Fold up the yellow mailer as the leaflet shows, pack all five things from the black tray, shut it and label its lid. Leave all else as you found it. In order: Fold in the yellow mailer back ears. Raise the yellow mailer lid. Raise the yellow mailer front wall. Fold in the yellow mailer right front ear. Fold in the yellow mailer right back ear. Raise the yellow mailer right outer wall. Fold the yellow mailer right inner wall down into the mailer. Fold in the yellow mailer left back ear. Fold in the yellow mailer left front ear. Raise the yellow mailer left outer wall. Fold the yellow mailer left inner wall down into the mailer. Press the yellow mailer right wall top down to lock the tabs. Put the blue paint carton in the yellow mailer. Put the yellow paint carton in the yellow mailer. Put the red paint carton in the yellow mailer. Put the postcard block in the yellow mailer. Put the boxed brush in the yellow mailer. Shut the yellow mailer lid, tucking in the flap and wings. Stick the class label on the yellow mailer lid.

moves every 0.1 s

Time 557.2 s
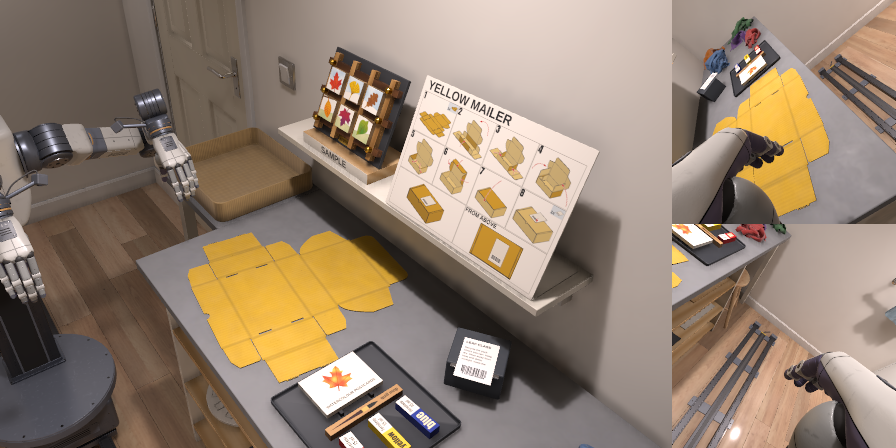C536 R338715501500600500558500418096t515488623i521606624m504606625r487607622l472604602e252676479 L390725605500600500442500582096t515512623i521394624m504394625r487393622l472396602e355730683

hold
R500499500 L500499500
R500495500e500494500 L500495500e500494500
R500488500e500488500 L500488500e500488500
R500482500e500482500 L500482500e499482500
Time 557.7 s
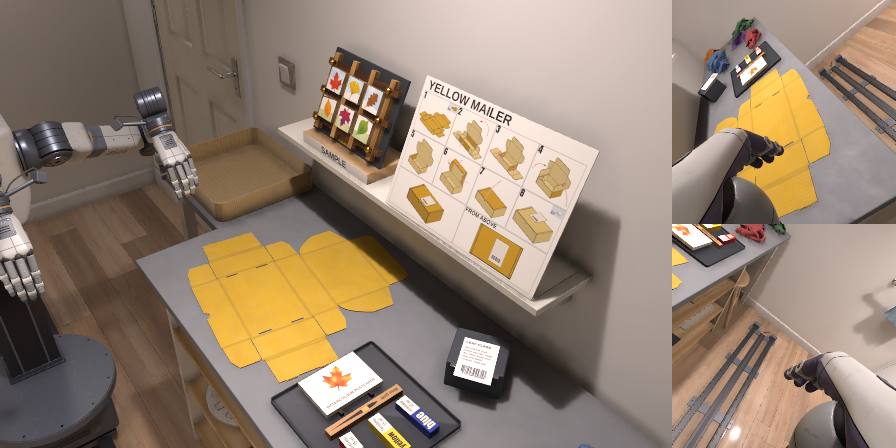C536 R339713501500600500558500418096t515488623i521606624m504606625r487607622l472604602e252674479 L390722605500600500442500582096t515512623i521394624m504394625r487393622l472396602e356727683

R500478500e500478500 L500478500e500478500
R500474500e500475501 L500474500e502475499
R500472500e500475501 L500472500e504475499
R500474500e500477501 L500474500e503476499
